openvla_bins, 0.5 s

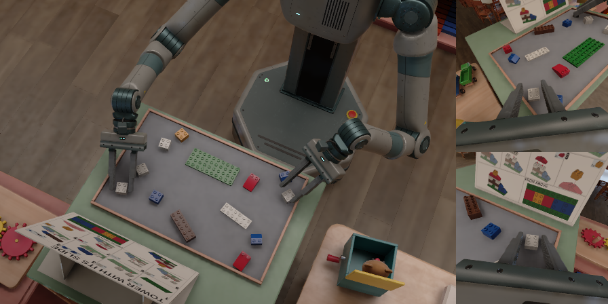R -318 103 1663, -9 97 21, -99 -10 3, 46. L 181 115 1630, -63 63 45, -52 -77 36, 45. Base. Camera 2365, 1 -42 -91

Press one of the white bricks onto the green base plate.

128 128 128 128 128 127 40 128 128 128 128 128 128 91 128 128 128
